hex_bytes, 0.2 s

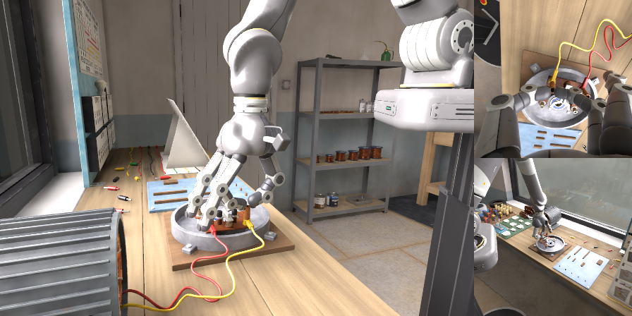R 20 212 523, -2 100 -1, -87 -3 -48, 4, tips 0 -16 158, 30 100 174, 0 12 160, -30 100 173. Base. Camera 286, 0 22 98, 100 0 0

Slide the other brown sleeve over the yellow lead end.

800800800800800800F568007D980D80081080280083A813800800800800800800
